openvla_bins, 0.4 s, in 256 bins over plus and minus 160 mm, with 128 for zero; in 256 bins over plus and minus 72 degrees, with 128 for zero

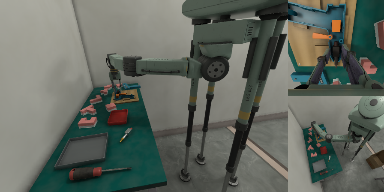R -211 -48 1043, 7 91 41, -99 12 -9, 32. Base. Camera 414, -7 -91 -41

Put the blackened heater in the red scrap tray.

128 128 128 128 128 128 32 128 128 128
